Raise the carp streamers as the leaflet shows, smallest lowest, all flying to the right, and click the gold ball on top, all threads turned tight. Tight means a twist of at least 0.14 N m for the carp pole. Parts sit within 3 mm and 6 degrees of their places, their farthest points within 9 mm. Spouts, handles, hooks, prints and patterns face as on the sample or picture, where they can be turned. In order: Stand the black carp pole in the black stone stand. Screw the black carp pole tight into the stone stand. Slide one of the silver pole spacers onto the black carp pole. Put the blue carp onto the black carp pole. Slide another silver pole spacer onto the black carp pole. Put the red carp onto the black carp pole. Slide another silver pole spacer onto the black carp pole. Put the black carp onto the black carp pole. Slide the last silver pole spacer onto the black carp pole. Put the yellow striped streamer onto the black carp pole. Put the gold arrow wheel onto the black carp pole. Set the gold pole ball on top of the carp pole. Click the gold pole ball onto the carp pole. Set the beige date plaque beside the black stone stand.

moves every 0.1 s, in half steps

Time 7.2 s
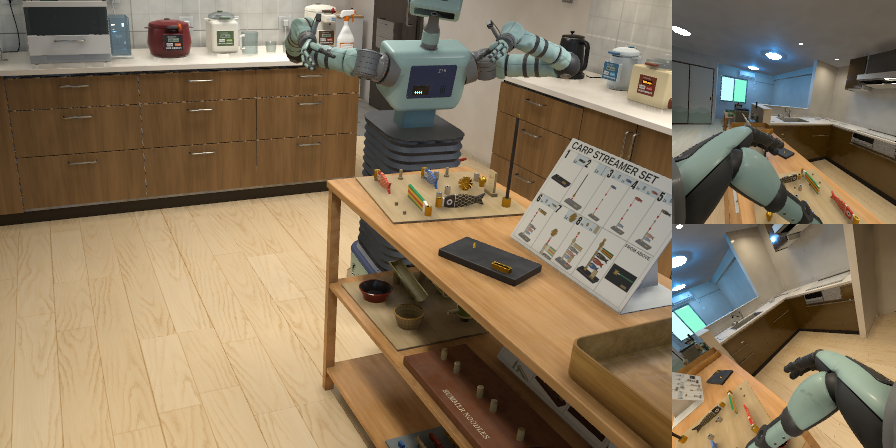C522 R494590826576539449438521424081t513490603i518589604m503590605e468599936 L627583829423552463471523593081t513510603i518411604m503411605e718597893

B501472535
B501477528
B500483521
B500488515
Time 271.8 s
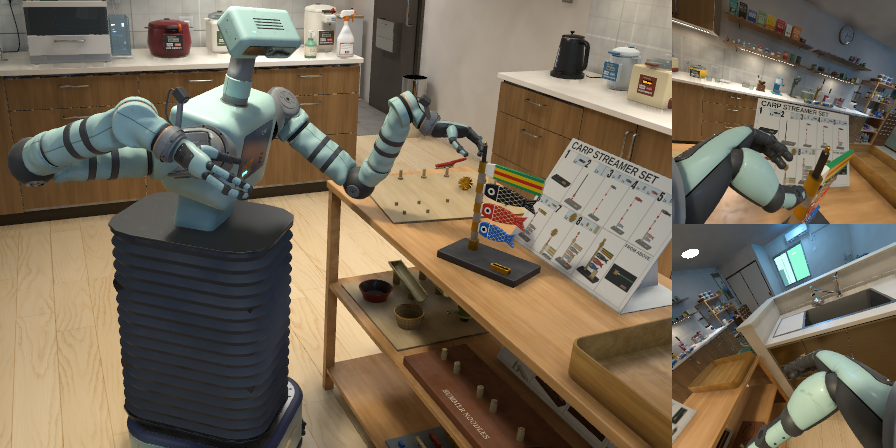C522 R464590534585540535529521407081t513490603i518589604m503590605e359599571 L588611652540550423411501454031t512482604i520438606m506439605e523652707

hold
L507502508500498500500t500505501i500495500m500495500
L519510520500496500500t500507501i500494500m500494500e503502523
L538522535500494500500t500506500e505502537
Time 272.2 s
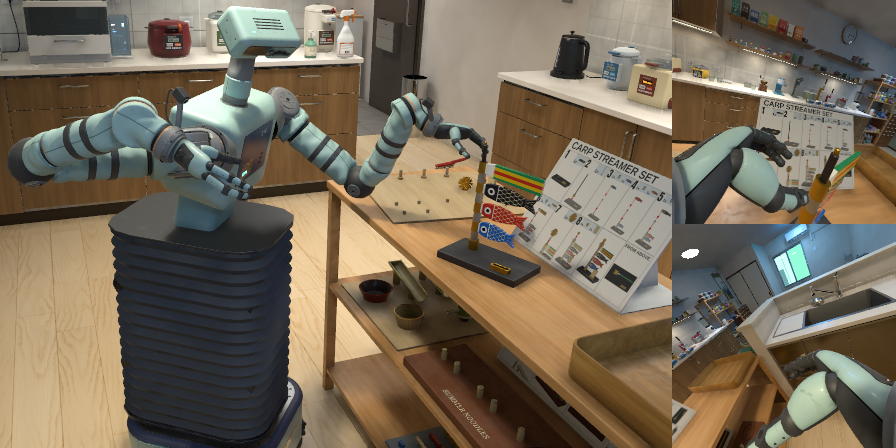C522 R464590534585539535529521407081t513490603i518589604m503590605e359599571 L591613654542550424412501453041t512487605i520434606m506434606e523652709

L554532546500492500500e503504543
L565538557502490501500e504502546
L569542561502490501500e504500546
L567542565502490501500e503498543
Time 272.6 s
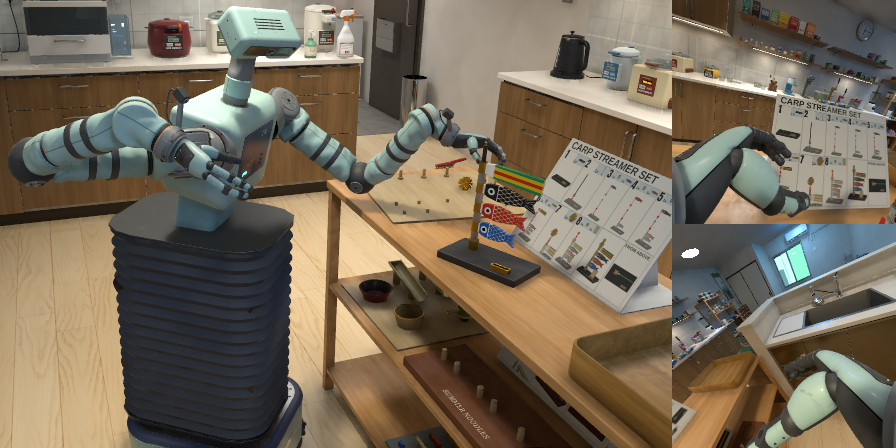C522 R464590534585540535529521407081t513490603i518589604m503590605e359599571 L604621665546551427415501447044t512489604i520433606m506433605e524653719

L562540569502490501500e503496540
L559540574502490501500e502494542
L555538578503492502500
L547536584503492502500
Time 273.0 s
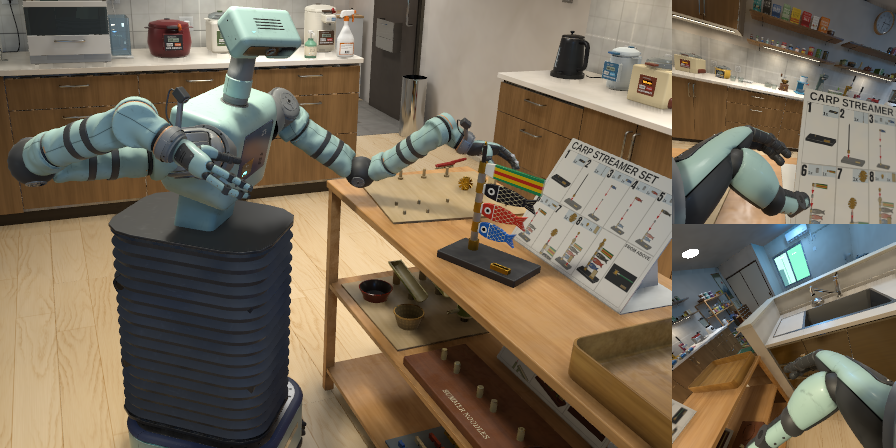C522 R464590534585539535529521407081t513490603i518589604m503590605e359599571 L619632683550554432419501441044t512489604i520433606m506433605e524651728

L537534589503494504500
L525530594503496504500
L515528600503496502500
L501526601503496502500
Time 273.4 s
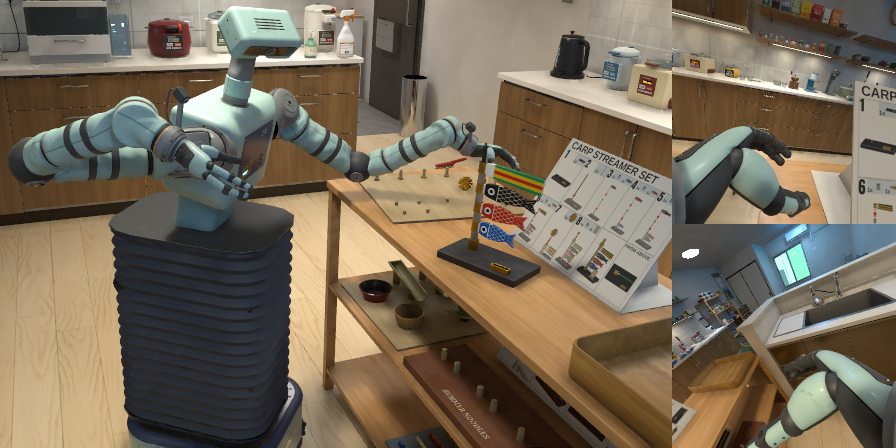C522 R464590534585540535529521407081t513490603i518589604m503590605e359599571 L625639704551556435421501439044t512489604i520433606m506433605e522651739

L490522600503498502500e474500563
L481522599503500504500
L472522599503500504500
L466522598503500502500
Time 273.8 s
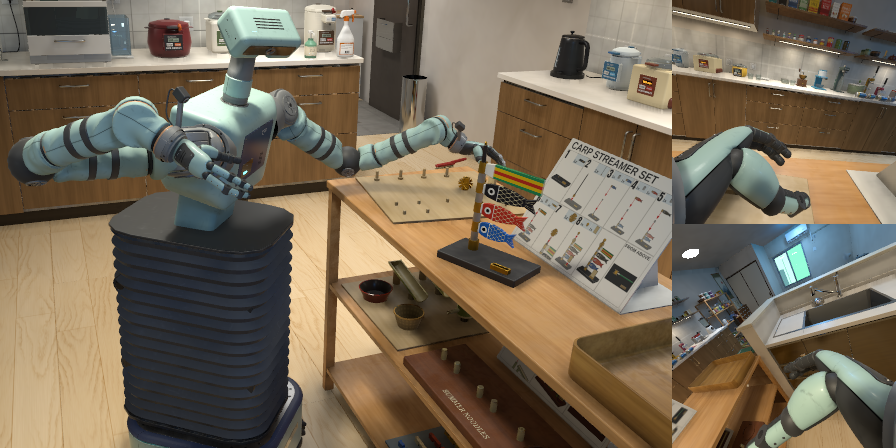C522 R464590535585540535529521407081t513490603i518589604m503590605e359599571 L620645726550559436421500439044t512489604i520433606m506433605e515652753

L464522594503500502500
L460524592
L458526591501500503500
L457528590
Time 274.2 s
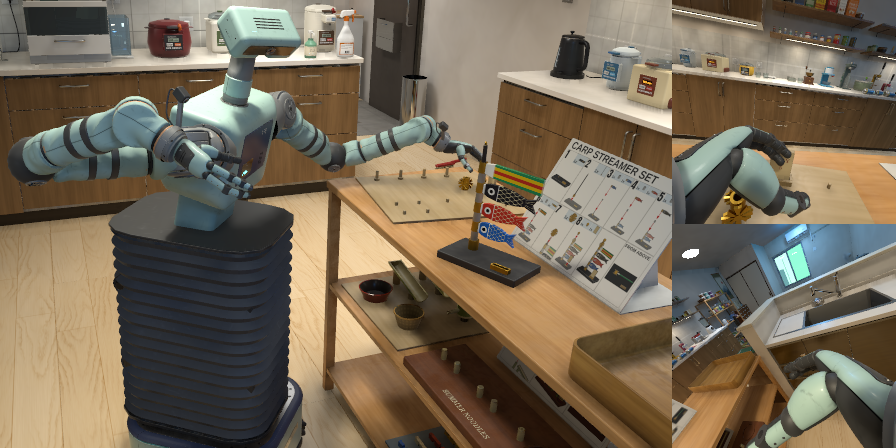C522 R464590535585540535529521407081t513490603i518589604m503590605e359599570 L611651746549560437421500439044t512489604i520433606m506433605e504652765

L457530590502498501500
L460530585502498501500
L464526576
L473518556
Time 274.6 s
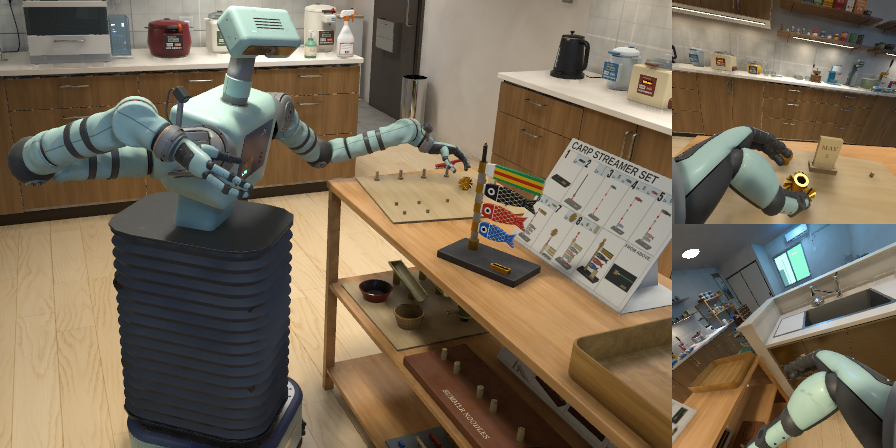C522 R464590535585540535529521407081t513490603i518589604m503590605e359599570 L603658764549561438421500438044t512489604i520433606m506433605e493652774

L483512534
L491504516
hold
hold
hold
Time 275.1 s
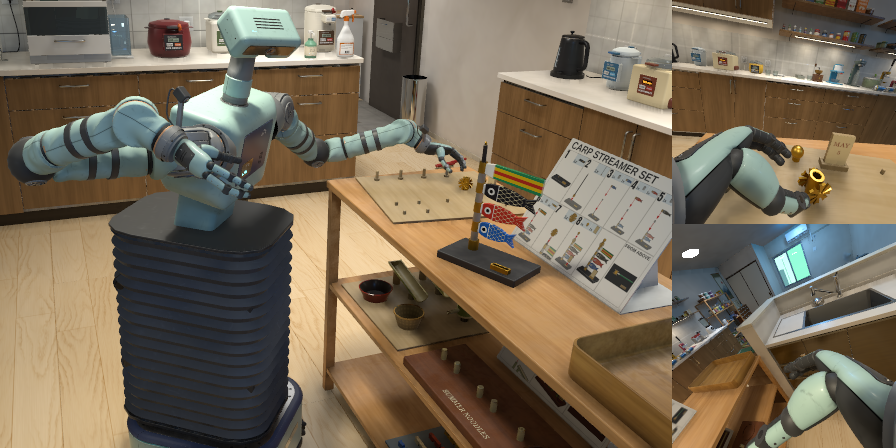C522 R464590535585540535529521406081t513490603i518589604m503590605e359599570 L601659767549561438421500438044t512489604i520433606m506433605e490652775

hold
hold
L499496497
hold
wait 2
